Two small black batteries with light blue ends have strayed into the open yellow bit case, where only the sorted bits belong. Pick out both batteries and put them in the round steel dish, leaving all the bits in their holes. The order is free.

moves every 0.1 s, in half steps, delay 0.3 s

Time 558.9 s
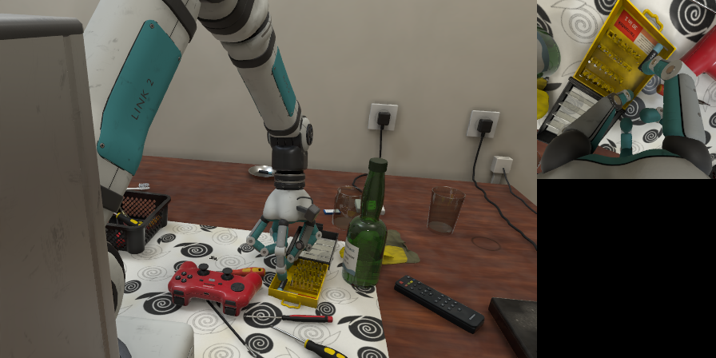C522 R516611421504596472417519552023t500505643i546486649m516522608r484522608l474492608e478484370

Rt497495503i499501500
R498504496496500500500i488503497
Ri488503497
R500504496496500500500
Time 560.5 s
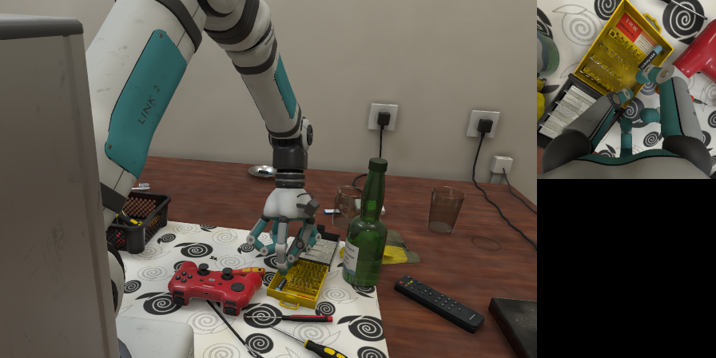C522 R515611421503593462417523551023t500504644i532491646m516522608r484522608l474492608e480488375

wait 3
Ri509496501
Ri511495502
Ri511495502
Ri511496501
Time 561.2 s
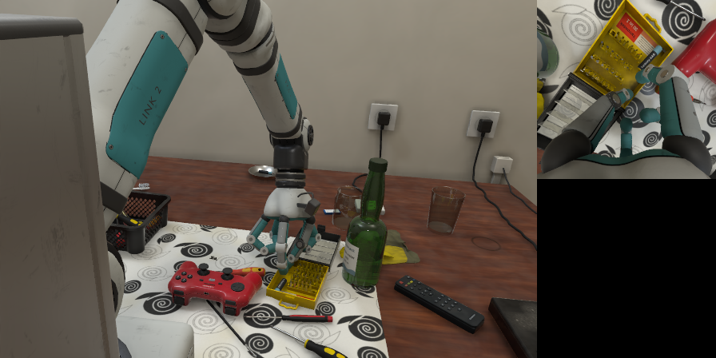C522 R515611421502592461417523550022t500504644i532491646m516522608r484522608l474492608e480488375

Ri510497500
Ri510497500
Ri510497499
Ri509497499
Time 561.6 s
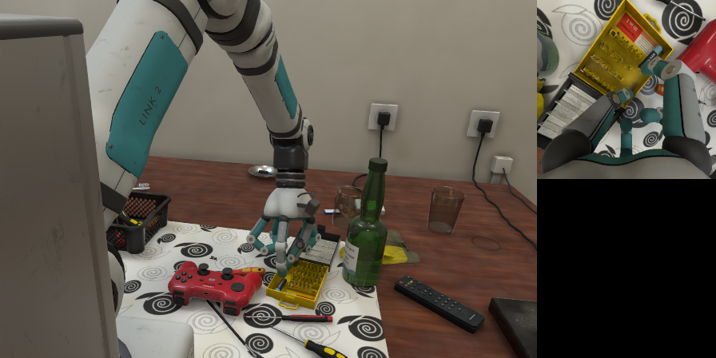C522 R515611421502592461417523550022t500504644i546485648m516522608r484522608l474492608e480488375

Ri507497499
hold
hold
R500494496
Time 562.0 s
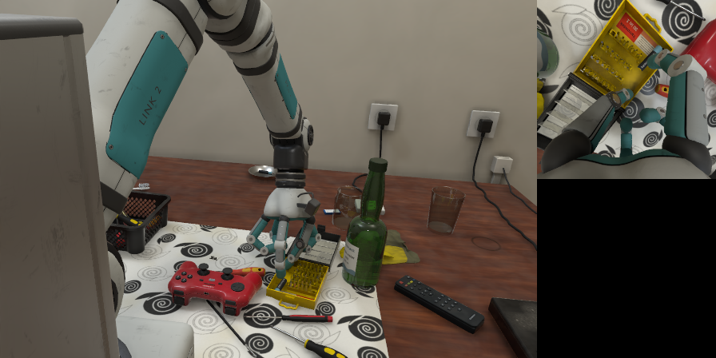C522 R515611421502592461417523550022t500504644i557482647m516522608r484522608l474492608e480488375

R500488496i501500500
R500486494510502497500
R498486492518502495500
R497486490522502495500
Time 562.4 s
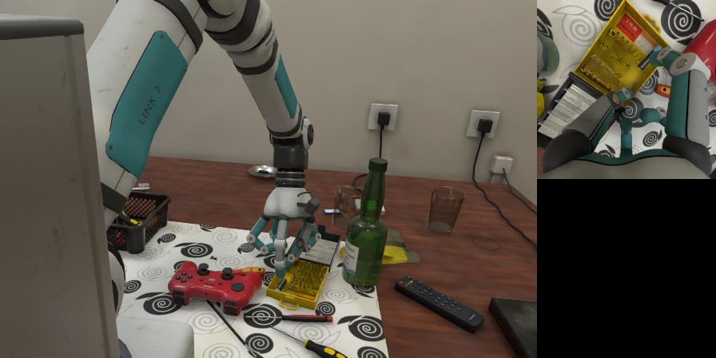C522 R515610421502592461417523550021t500502645i559480647m516522608r484522608l474492608e480488375

R496488492522502497500
R496488492522502497500
R496490492524502495500
R497490490524502495500
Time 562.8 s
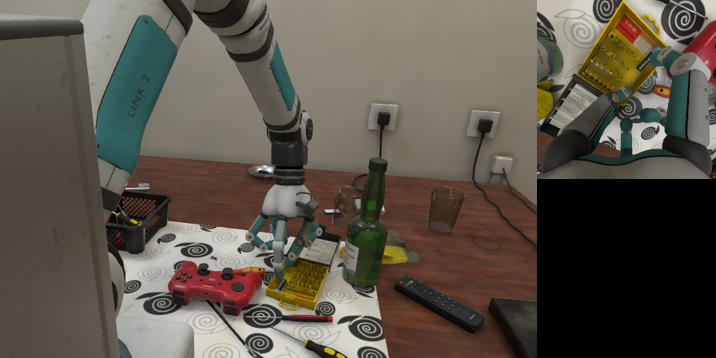C522 R515608420504596474418518554020t500500646i560480647m516522608r484522608l474492608e477482368

R499488490522504495500
R499488490522504495500
R497490490520502497500
R498494494514500499500
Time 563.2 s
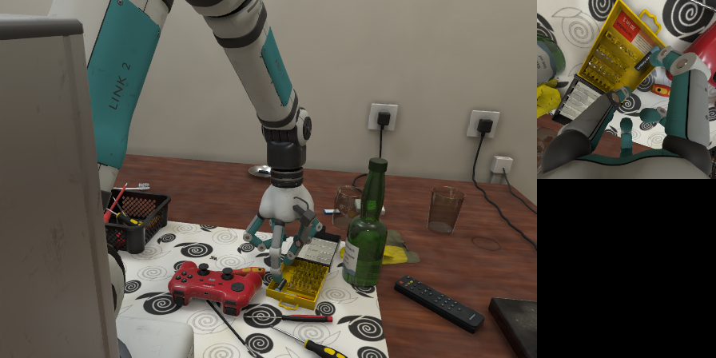C522 R515606419507599489419512558020t500500646i560480647m516522608r484522608l474492608e474477359

hold
R500500500500500500500
hold
R500498498
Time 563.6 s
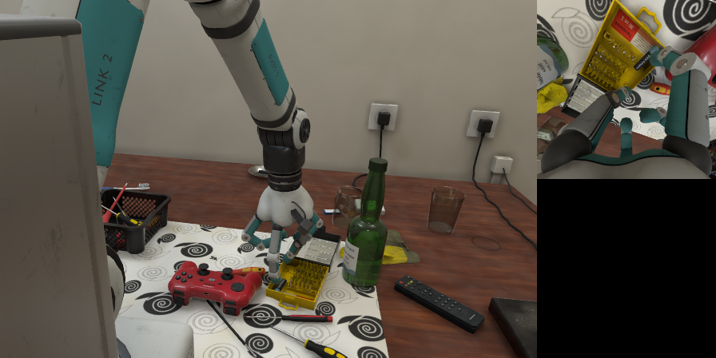C522 R514604418509600503420505560020t500500646i560480647m516522608r484522608l474492608e471473352

hold
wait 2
R498508498496502502500
R498516496494504504500
R500512496500504500500
